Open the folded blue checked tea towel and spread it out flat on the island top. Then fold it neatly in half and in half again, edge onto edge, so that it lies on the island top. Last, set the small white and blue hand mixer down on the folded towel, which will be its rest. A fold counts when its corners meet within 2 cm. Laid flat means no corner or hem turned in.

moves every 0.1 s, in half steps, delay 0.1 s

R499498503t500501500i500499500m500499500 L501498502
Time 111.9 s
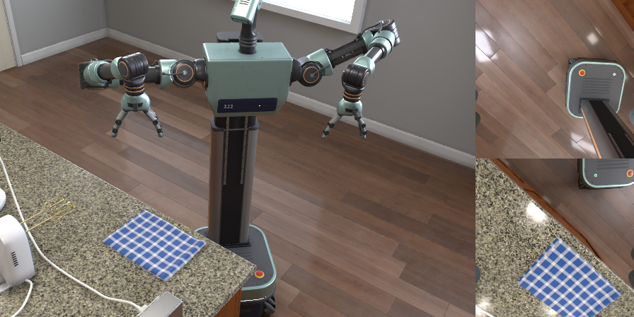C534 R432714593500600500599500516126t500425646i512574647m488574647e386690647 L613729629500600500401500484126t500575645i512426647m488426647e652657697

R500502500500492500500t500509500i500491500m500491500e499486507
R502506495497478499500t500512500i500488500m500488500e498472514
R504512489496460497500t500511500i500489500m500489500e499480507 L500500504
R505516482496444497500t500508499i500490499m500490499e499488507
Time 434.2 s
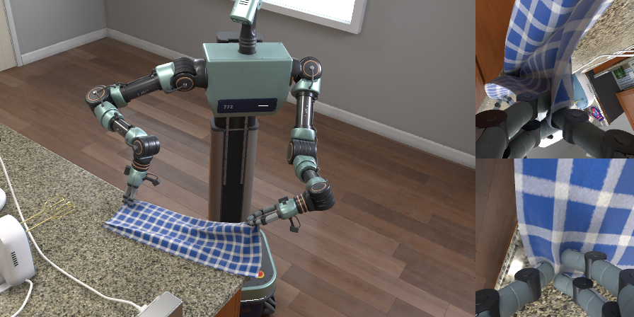C534 R422782588471596494486489402001t500491646i512514646m488506648e389720654 L529761541409538485496457410000t500504646i512494648m488498647e577750628

R497504504t500506497i500497499m500493497
R497504504t500510495i500493498m500489495
Rt500513494i500491497m500487494
hold
Ri500492498
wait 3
R499486503505502497500
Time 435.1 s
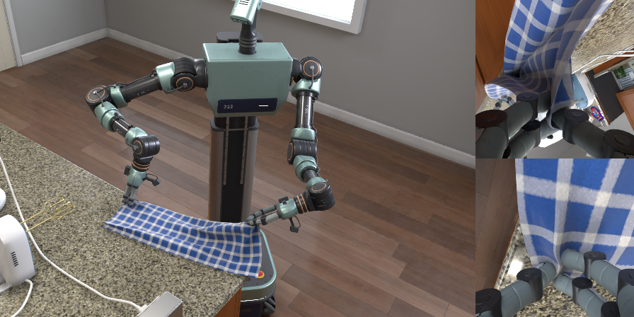C534 R422782588471596494486489402000t500493646i512513646m488505648e389720654 L529761541409538485496457410000t500504646i512494648m488498647e577750628

R501474502512502497500
R500466500513502496500t500510495
R502462499513502496500
R496462497514500497500
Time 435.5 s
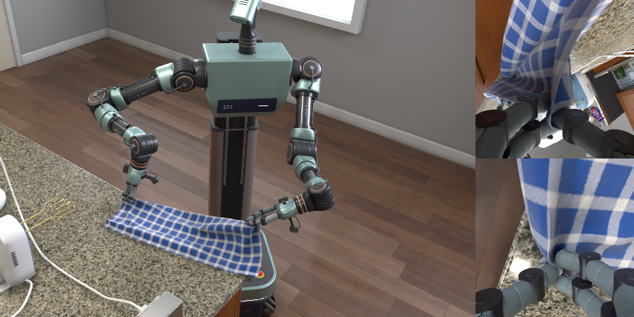C534 R422778588474597500484496401000t500494645i512509645m488505648e390722652 L529761541409538485496457410000t500504646i512494648m488498647e577750628

R496466497514500497500
R497478499
hold
hold
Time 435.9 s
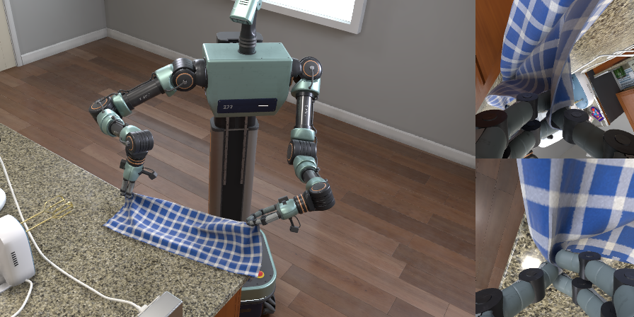C534 R421772587476597509484505401000t500494645i512509645m488505648e393728648 L529761541409538485496457410000t500504646i512494648m488498647e577750628

hold
hold
hold
R501498502
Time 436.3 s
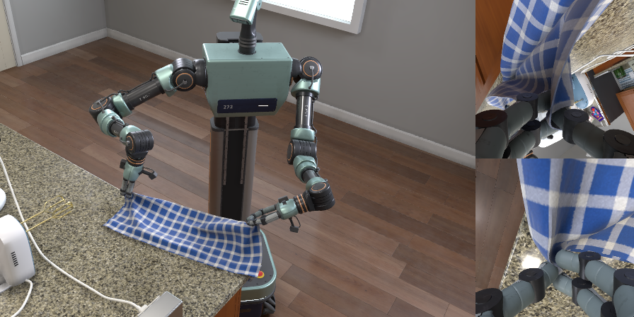C534 R421772587476597509484505401000t500494645i512509645m488505648e393728648 L529761541409538485496457410000t500504646i512494648m488498647e577750628

hold
R502498504
R502498504500500500500
hold
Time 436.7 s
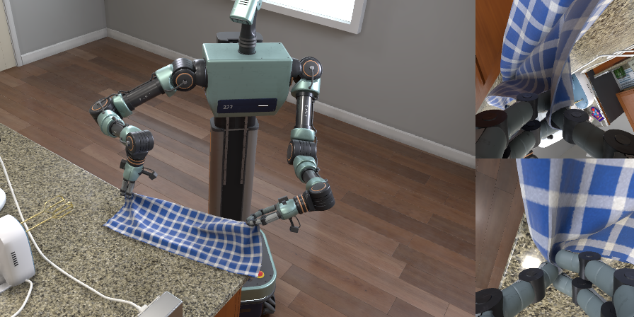C534 R422772587476597509484505401000t500494645i512509645m488505648e394728648 L529761541409538485496457410000t500504646i512494648m488498647e577750628

hold
hold
R498482492500498496500 L499484489496498500500
R495468480498496492500 L497468475489498501500
R490458474497498488500 L495456467487498502500
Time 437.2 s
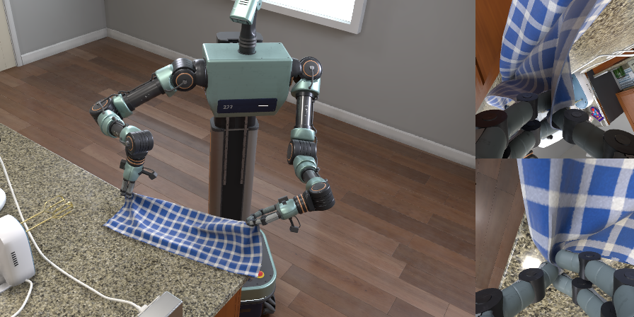C534 R421771586477597509484506401000t500494645i512509645m488505648e394728647 L529760540409538484497456410000t500504646i512494648m488498647e577749628

R485454469497502486500 L494450461485496501500
R484452468496504487500 L494448461485494501500
R486452467495504489500 L493448459485492501500
R483452464491502491500 L492448457482492500500
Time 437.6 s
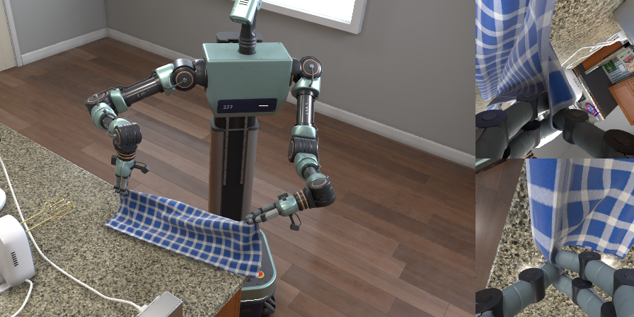C534 R419762579486599507484505401000t500494645i512509645m488505648e391720644 L527750531409535478499446416000t500504646i512495648m488498647e577743622

R482454462487502491500 L492452457482490500500
R481456460485504492500 L492450455484490499500
R483460461485504492500 L492452457484490499500
R483462461485504492500 L492452457484488499500
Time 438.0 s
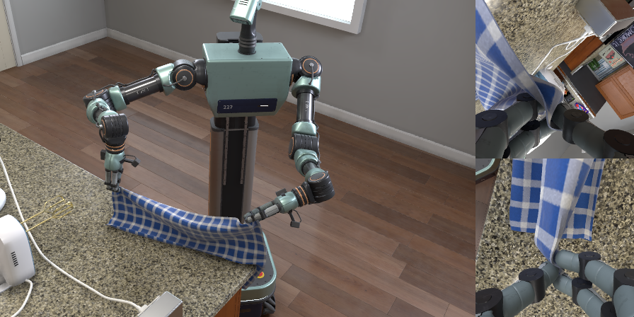C534 R415752569494600499482498402000t500495645i512509645m488505648e391716641 L525739521411532468504436423000t500504646i512495648m488497647e576736618

R483464461483504493500 L490452456483488497500
R483466461483504493500 L490450456481488498500
R484468463483506493500 L491452458481488498500
R483470461483506493500 L490454456481488498500
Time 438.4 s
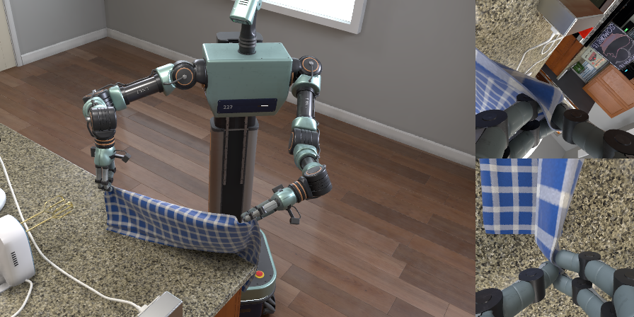C534 R411745560500599488479488403000t500495645i512509645m488505648e391715639 L523729510414529457509427432000t500504646i512495648m488497647e574728613

R483472460483504493500 L488456457480490496500
R484474463485504492500 L487462460480492496500
R486480471490504494500 L487474469483494497500
R491488486496504495500 L495486485490496498500
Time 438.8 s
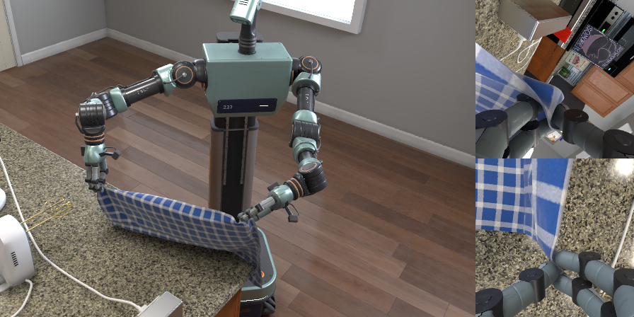C534 R407739550505597477474479406000t500495645i512509645m488505648e393715636 L520720500418524448512418444000t500504646i512495648m488497647e573718609

hold
R503496505498500501500
hold
hold
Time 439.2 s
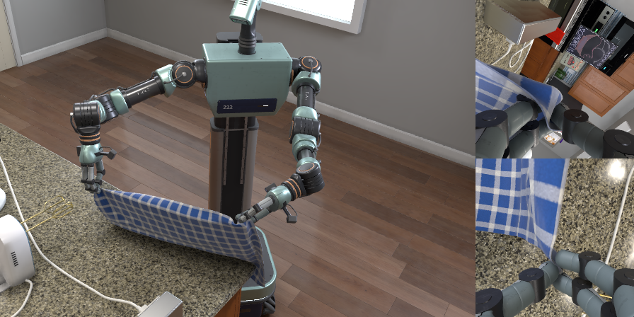C534 R406738548507596474472477407000t500495645i512509645m488505648e394716634 L519719497419523446512416448000t500504645i512495648m488497647e572714608

hold
hold
hold
L503496507
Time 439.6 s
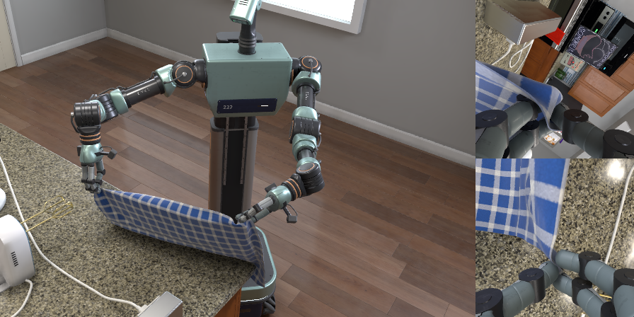C534 R406738548507596474472477407000t500495645i512509645m488505648e394716634 L519719497419523446512416447000t500504645i512495648m488497647e572715608

hold
hold
hold
hold
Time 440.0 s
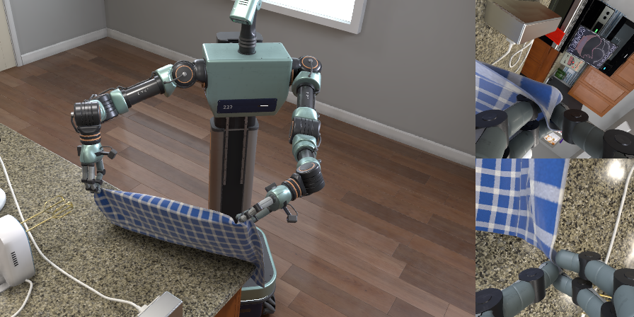C534 R406738548507596474472477407000t500495645i512509645m488505648e393716634 L519719497419523446512416447000t500504645i512495648m488497647e572715609

hold
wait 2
R503494505
R509482509499500494500 L511488508501502502500
R517466516501498488500 L518476514500504504500
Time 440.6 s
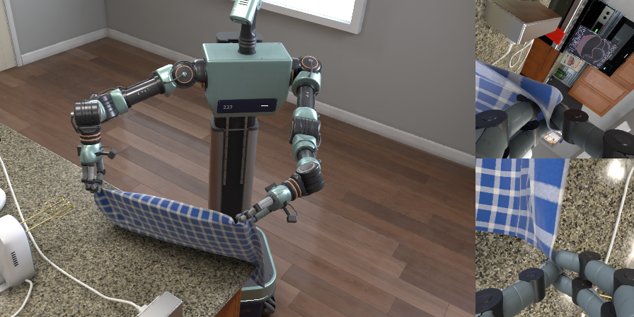C534 R406738548507596474472477407000t500495645i512509645m488505648e394716634 L519719497419523446512416447000t500504645i512495648m488497647e572715609

R523452524501498484500 L526468521500506504500
R527446529502498481500 L530466525501508506500
R530444530503496479500 L532460529502510508500
R531446532505496478500 L534462528503510507500
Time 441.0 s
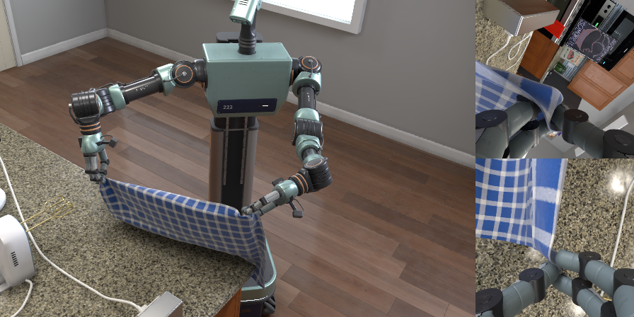C534 R411729552517595475471481406000t500495645i512509645m488505648e391711636 L523714500416520449512417446000t500504645i512495648m488497647e575717609

R531448532504496476500 L534464528503510507500
R533450531505496473500 L536464529503510505500
R535452530505494473500 L537464531503510505500
R537450531506494471500 L542462531503510507500
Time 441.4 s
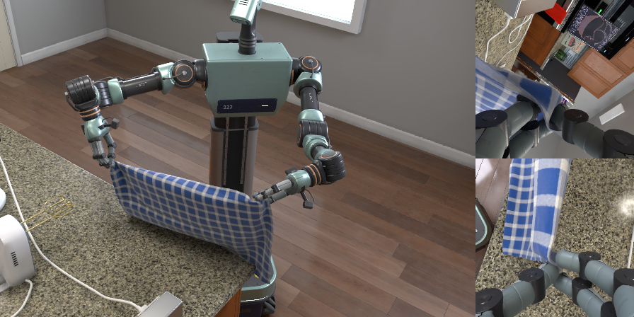C534 R418718557535591479471489405000t500495645i512509645m488505648e389705638 L530706506412517456512419443000t500504646i512495648m488497647e580717609

R537454531507494470500 L543466533505510506500
R537456531509494469500 L543466533504510505500
R536456533511494468500 L541466534504510505500
R537458535513494467500 L543466533504512505500
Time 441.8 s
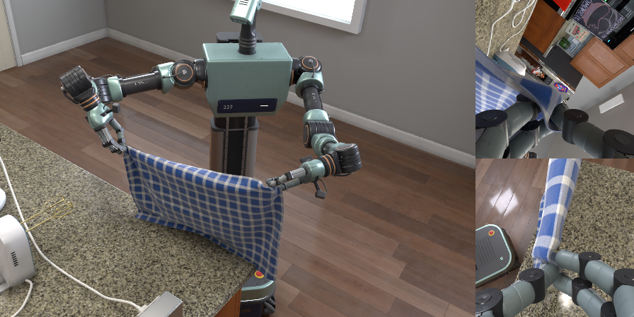C534 R426708563555582486474501403000t500495645i512509645m488505648e389703639 L539699512408515463512421440000t500504646i512495648m488497647e586717609

R539458534514494469500 L543466534504512505500
R540460536515494471500 L543468534504512505500
R540462536515492471500 L543472533504510505500
R537464535516492472500 L540472532504510505500
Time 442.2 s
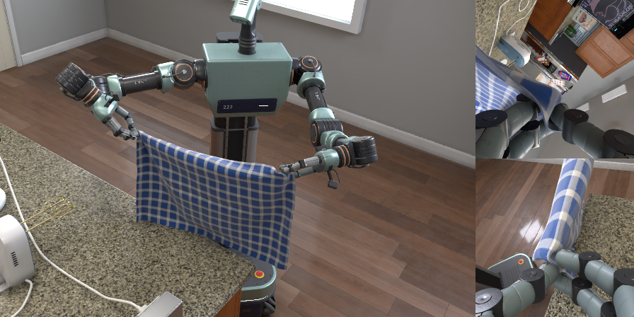C534 R435698570573568496480516403000t500495644i512509645m488505648e388701640 L547692519405513471509424436000t500504646i512495648m488497647e592715609

R530470530514492478500 L533478526504510505500
R522480523512494483500 L523484520502508504500
R514488515 L513492514501504502500
L505496506
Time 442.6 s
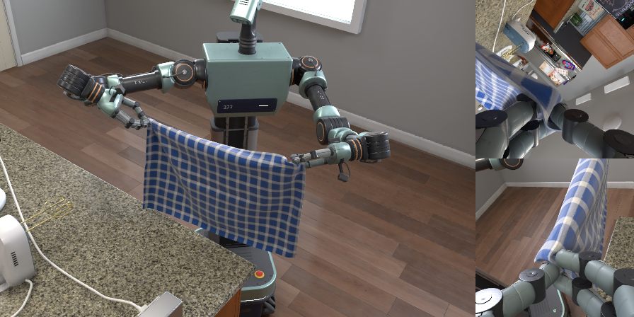C534 R441692576583555507489528405000t500495644i512509645m488505648e388702640 L554687524403511478507426433000t500504646i512494648m488497647e597712609

R501498506500500500500
hold
hold
hold
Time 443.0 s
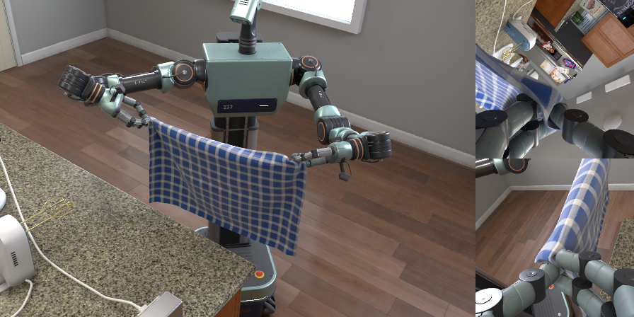C534 R442691576584554508490530405000t500495644i512509645m488505648e388701640 L555687524403511478507426433000t500504646i512494648m488497647e597712609

R503500505
hold
hold
hold
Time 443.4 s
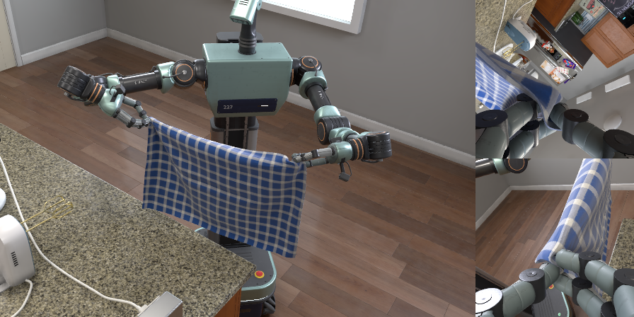C534 R442691576584554508490530405000t500495644i512509645m488505648e388701640 L555687524403511478507426433000t500504646i512494648m488497647e597712609

hold
hold
hold
hold
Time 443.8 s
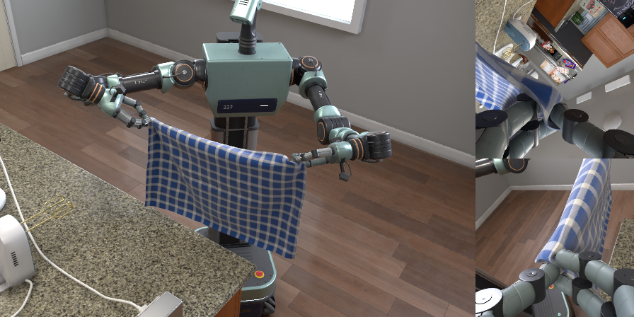C534 R442691576584554508490530405000t500495644i512509645m488505648e388701640 L555687524403511478507426433000t500504646i512494648m488497647e597712609

hold
hold
hold
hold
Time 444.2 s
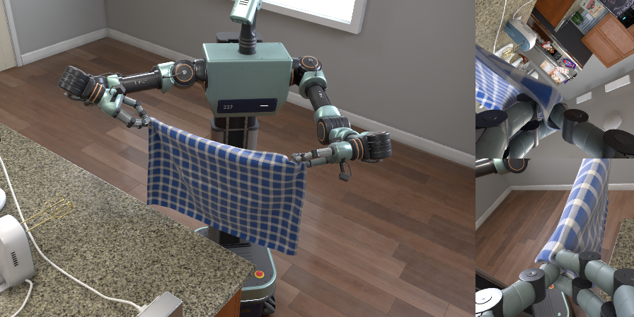C534 R442691576584554508490530405000t500495644i512509645m488505648e388701640 L555687524403511478507426433000t500504646i512494648m488497647e597712609

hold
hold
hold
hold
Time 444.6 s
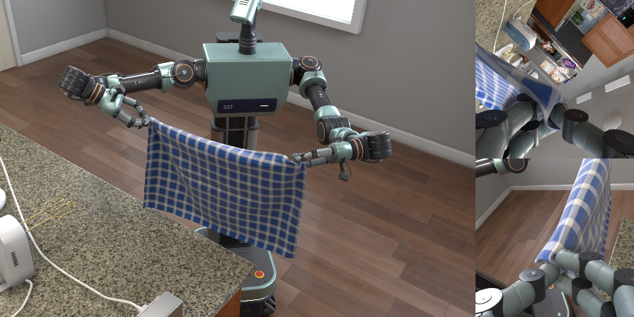C534 R442691576584554508490530405000t500495644i512509645m488505648e388701640 L555687524403511478507426433000t500504646i512494648m488497647e597712609

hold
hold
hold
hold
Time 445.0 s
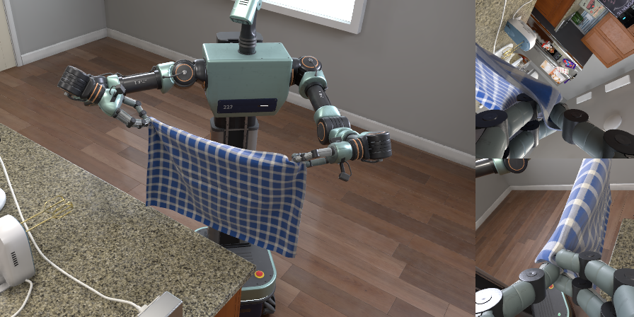C534 R442691576584554508490530405000t500495644i512509645m488505648e388701640 L555687524403511478507426433000t500504646i512494648m488497647e597712609

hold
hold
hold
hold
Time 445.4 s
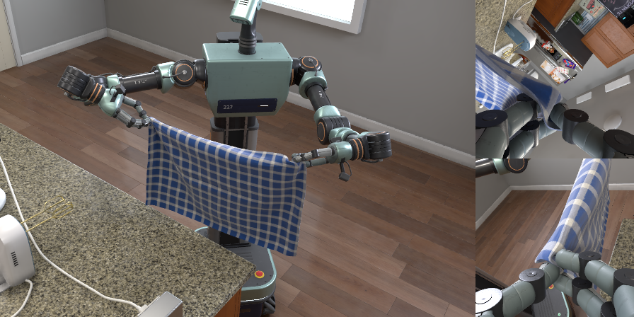C534 R442691576584554508490530405000t500495644i512509645m488505648e388701640 L555687524403511478507426433000t500504646i512494648m488497647e597712609

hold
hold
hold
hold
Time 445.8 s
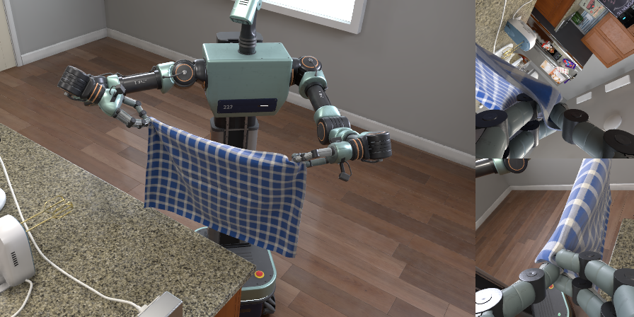C534 R442691576584554508490530405000t500495644i512509645m488505648e388701640 L555687524403511478507426433000t500504646i512494648m488497647e597712609

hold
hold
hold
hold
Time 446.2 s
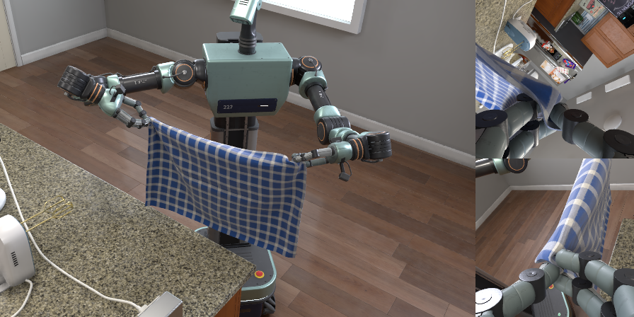C534 R442691576584554508490530405000t500495644i512509645m488505648e388701640 L555687524403511478507426433000t500504646i512494648m488497647e597712609

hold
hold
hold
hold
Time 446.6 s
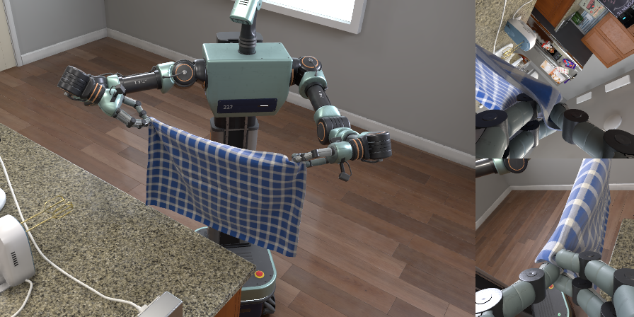C534 R442691576584554508490530405000t500495644i512509645m488505648e388701640 L555687524403511478507426433000t500504646i512494648m488497647e597712609

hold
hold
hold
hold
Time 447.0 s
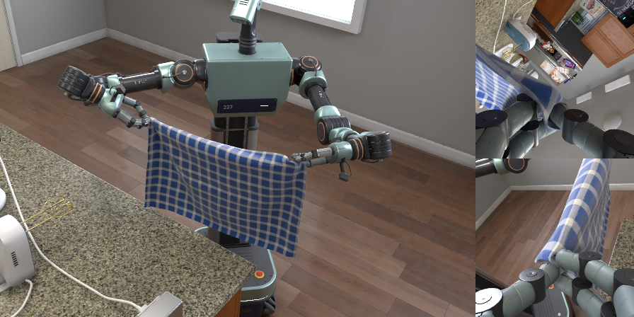C534 R442691576584554508490530405000t500495644i512509645m488505648e388701640 L555687524403511478507426433000t500504646i512494648m488497647e597712609

R503498507 L504498505
R517498516504498498500 L513498505
R533498526508494498500 L525498506
R543498534511492499500 L532496507
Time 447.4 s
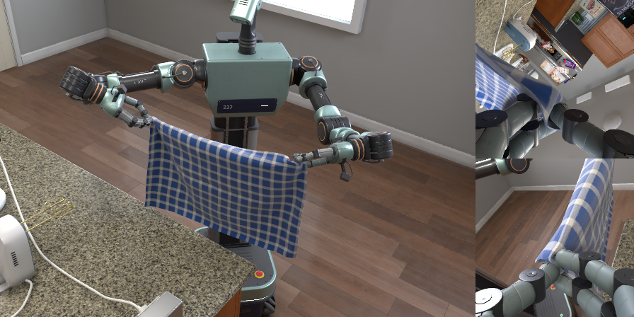C534 R444691578584553510491532406000t500495644i512509645m488505648e388700641 L556687524403511478507426433000t500504646i512494648m488497647e598712609

R547498537513490498500 L535496508
R545498543514490497500 L534496510498502501500
R543498543513490496500 L530498512
R542502544514490497500 L526500512500504500500
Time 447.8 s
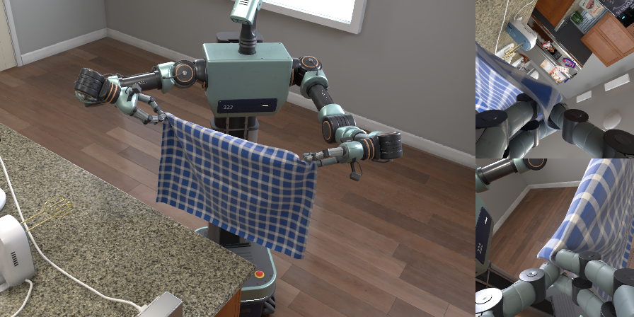C534 R454691585584551521498541409000t500496644i512509645m488505648e388702640 L563687525403510479507425434000t500504646i512494648m488497647e602710610

R539508543516490497500 L524506513500504500500
R539518539516490497500 L523512511
R535526536517490498500 L521522512499502498500
R521538525515492504500 L512536507499504498500
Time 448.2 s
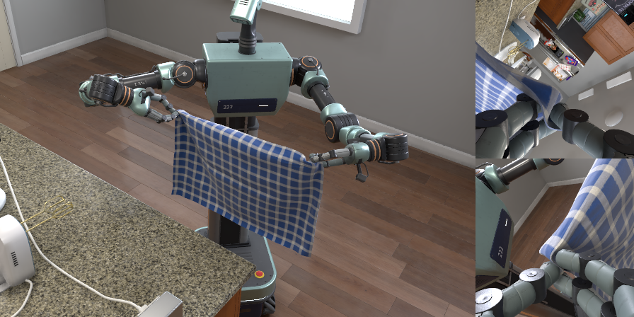C534 R462694594583546533506551414000t500496644i512509645m488505648e388703641 L568689527402511481505425434000t500504646i512494648m488497647e604710610

R507550514512496507500 L504548503501502497500
R497556508507498510500 L494552501
R494554505503498510500 L489550501501500497500
R492546506500498509500 L489544501501498497500
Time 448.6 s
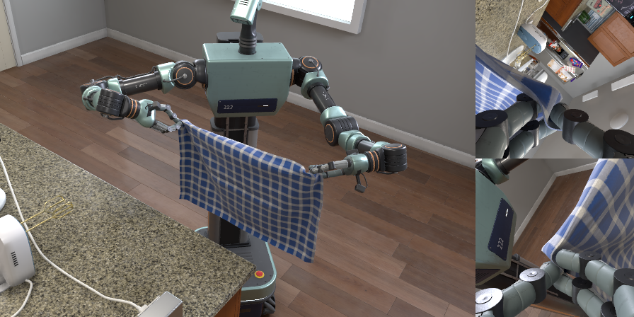C534 R463705596579547539506558419000t500496644i512509645m488505648e388706641 L568700527402512482503426433000t500504646i512495648m488497647e605714611

R494534505499498507500 L494534501
R496518506500500504500 L496520502502500499500
R500506504501500502500 L499506503502500499500
hold
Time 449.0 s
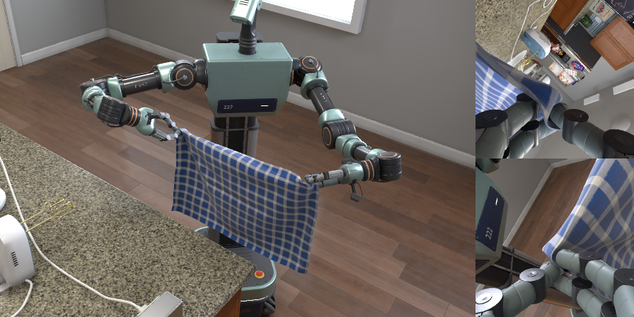C534 R462712596577550540504559419000t500496644i512509645m488505648e388706643 L566706526403514482502427432000t500504646i512494648m488497647e603718612

hold
hold
hold
hold
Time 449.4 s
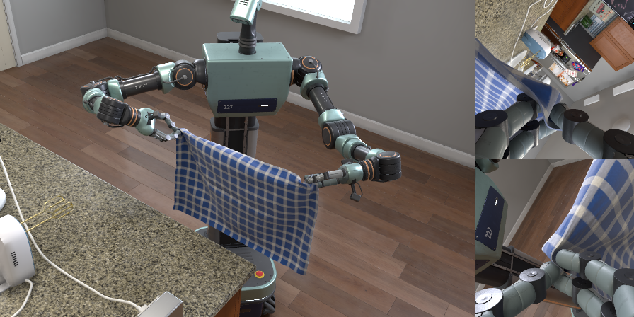C534 R462712595577550540504559419000t500496644i512509645m488505648e388707642 L566706526403514481502427432000t500504646i512495648m488497647e603718612

hold
R486498494494502501500 L494500496498496501500
R472498480490504503500 L481500489497494499500
R463500474488506503500 L472500484497494499500
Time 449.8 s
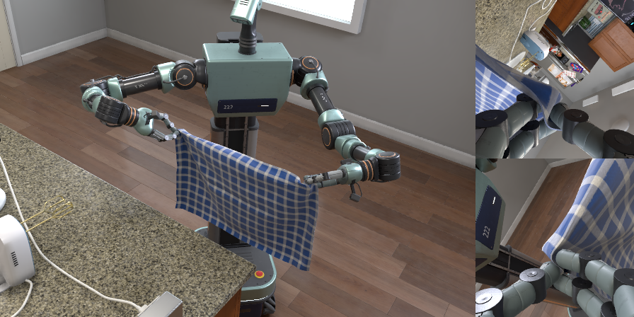C534 R460712594577552538503557418000t500496644i512509645m488505648e388706642 L565707525403514480504426433000t500504646i512494648m488497647e603718612

R459500471486506503500 L468498484497494499500
R456500473484506503500 L465500484497492499500
R456500474485506505500 L466500485495492498500
R458500474484506508500 L466500485495492498500
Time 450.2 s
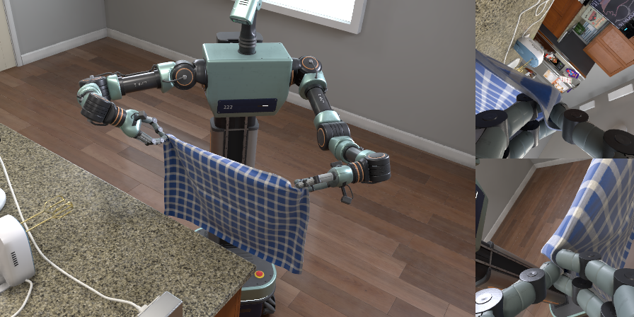C534 R451712586577557529498548412000t500496644i512509645m488505648e387703643 L558707521404514475506425434000t500504646i512494648m488497647e599719611

R457500472484506508500 L467500483497492499500
R456502474484506508500 L466502481497492499500
R456504474483506511500 L464502480497490499500
R457506476483506511500 L463502483497490499500
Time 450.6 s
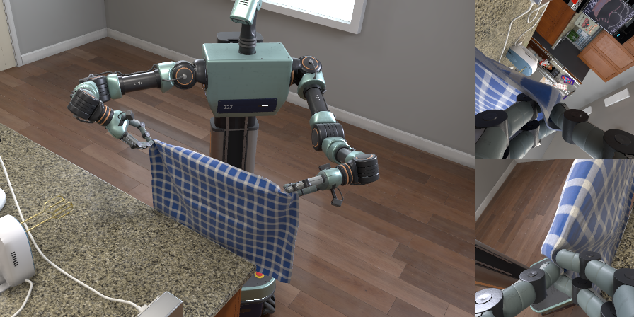C534 R441713579575564519491537407000t500496644i512510645m488505648e387702643 L550708516406515469509423437000t500504646i512494648m488497647e594720611

R460506477484506512500 L465502484496490497500
R458506478483506515500 L465502484496490497500
R459506475481506516500 L465504484496490497500
R457508476482506518500 L463504483495492498500
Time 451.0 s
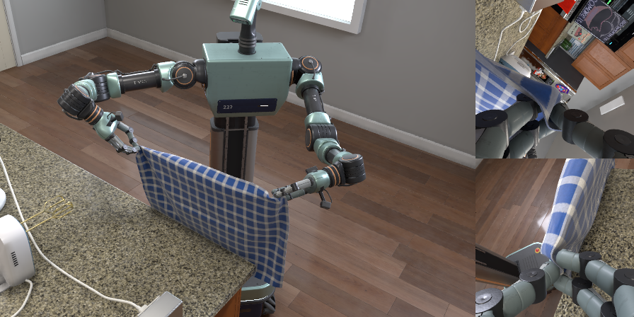C534 R432715572569573507484524404000t500496644i512510645m488505648e387700643 L541709511409515462512422439000t500504646i512494648m488497647e588721610

R457508476483506519500 L463504483495492498500
R459510475484506521500 L463504483496490497500
R460510477485506523500 L463506484496490495500
R460510477485506525500 L464506486496492495500
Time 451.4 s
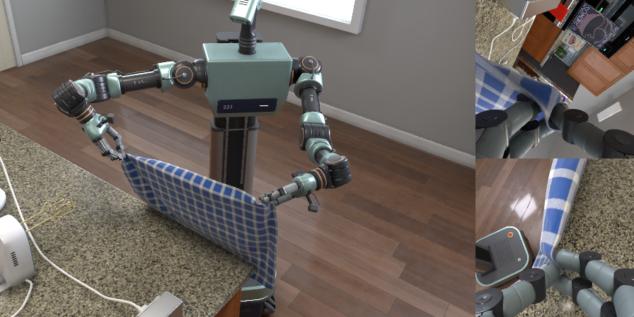C534 R422718565557582495478509403000t500496644i512510645m488505648e387700642 L533710507412516456514419443000t500504645i512495648m488497647e582721610

R458510478484506526500 L463508487496494497500
R459514480485506525500 L464506486496494497500
R458514483488506526500 L463506489496492497500
R458512483489508523500 L464506491495492498500
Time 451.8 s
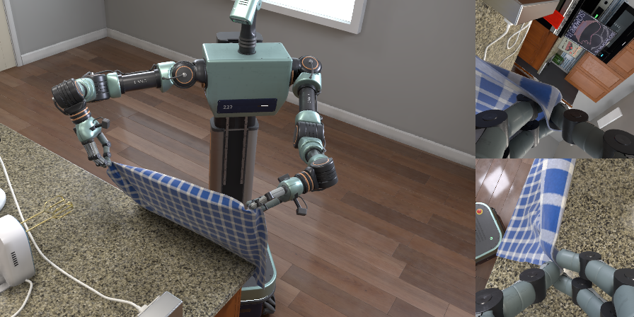C534 R412721559541590483473494404000t500496644i512510645m488505648e387700642 L524712503414517451515418446000t500504645i512495648m488497647e577719610

R455514482489508523500 L464508491495494498500
R456516483492508524500 L467510492496496497500
R460520486493508523500 L468512493496496495500
R467528492496506524500 L472522498496500495500
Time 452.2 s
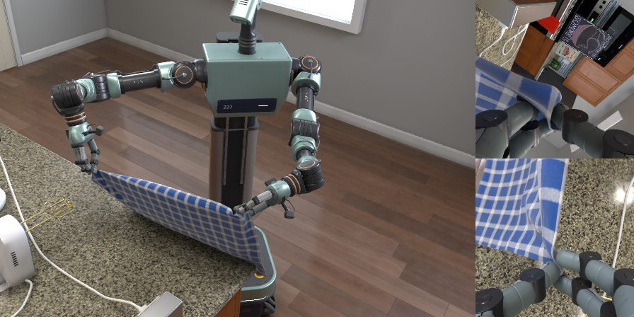C534 R402725554524594476470483406000t500496644i512510645m488505648e387700642 L516715500417517447516416449000t500504645i512494648m488497647e572718610

R472536498499502525500 L478534504496504497500
R484540503501502520500 L488544508497504499500
R489542505503504514500 L494550510496502497500
R495540507504504509500 L498552510
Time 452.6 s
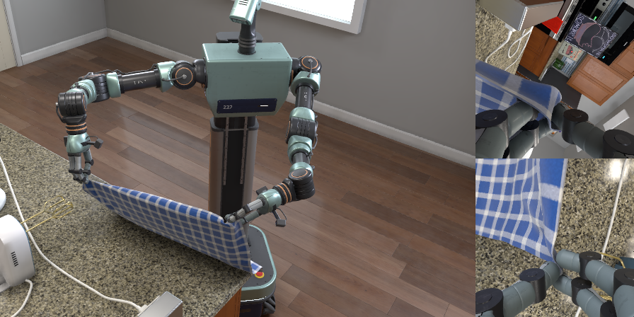C534 R397733552508596475470478407000t500496644i512510645m488505648e387700643 L511723500416517449513414450000t500504645i512494648m488496647e570716609

R496536506503502505500 L497552508498500496500
R498532505502502504500 L499548507
R499526507502502504500 L501536506498498496500
R502514508 L503520507
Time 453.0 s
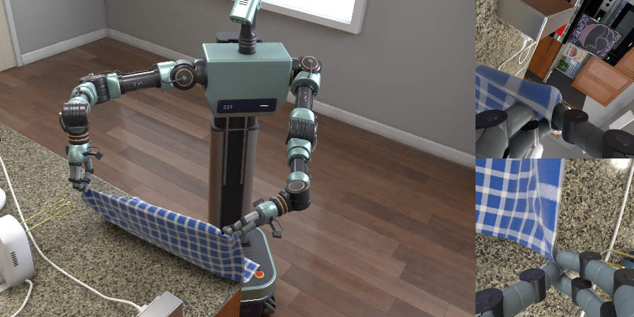C534 R395741552504597477469479407000t500496644i512509645m488505648e387701644 L510735500416518449511413451000t500504645i512495648m488496647e569717610

hold
hold
hold
hold
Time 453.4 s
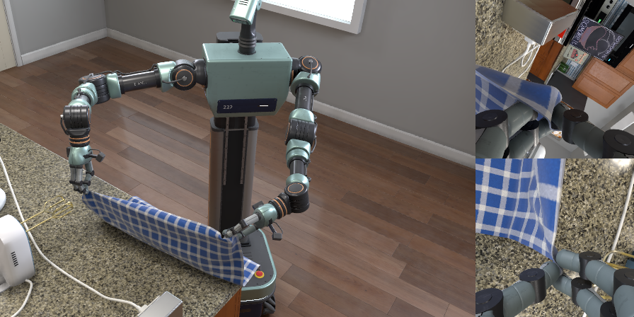C534 R396743553503597477469479407000t500496644i512509645m488505648e387701644 L510737500417519448510413452000t500504645i512495648m488496647e569718610

hold
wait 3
R511498517504502500500 L509500514496504497500
R520500528510504502500 L516504523495510494500
R526500536513504505500 L522506532494514492500
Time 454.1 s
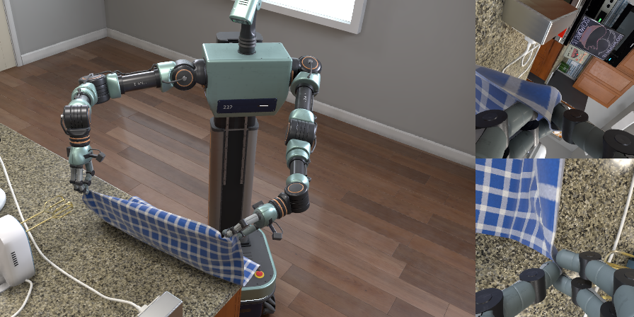C534 R396743554503598479469481407000t500496644i512509645m488505648e387701644 L510737501416519449509412452000t500504645i512495648m488496647e570719610

R529502541514502506500 L524504535492516493500
R529504541512502507500 L520506537492516493500
R527504542512502507500 L517506536494516492500
R526506545514502506500 L519510535493516490500
